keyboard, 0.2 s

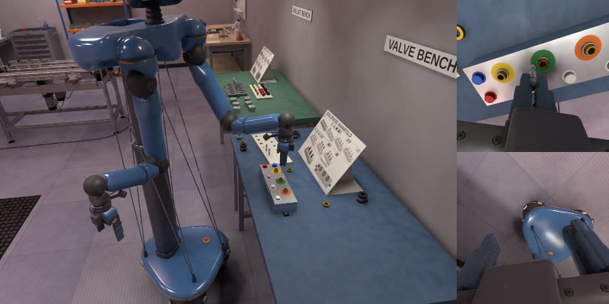R -480 845 830, 0 100 0, -88 0 48, 94. L 237 797 1210, 0 100 1, -37 1 -93, 9. Base. Camera 959, -2 52 86, 100 3 0

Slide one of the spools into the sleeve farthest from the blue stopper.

L> f3 s44 x9
